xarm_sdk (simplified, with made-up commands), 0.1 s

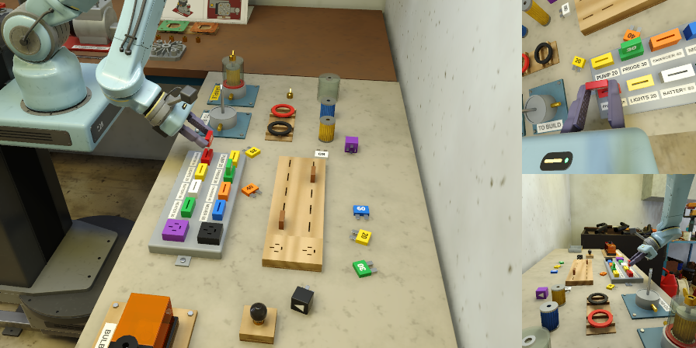R 476 -183 79, 76 1 -65, -7 -99 -10, 27. Camera 709 -975 620, -11 79 -61, 99 14 0
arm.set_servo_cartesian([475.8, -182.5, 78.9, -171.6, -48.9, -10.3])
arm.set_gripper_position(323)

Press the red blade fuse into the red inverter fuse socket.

arm.set_servo_cartesian([471.6, -185.3, 75.4, -178.7, -49.7, -1.0])
arm.set_gripper_position(0)
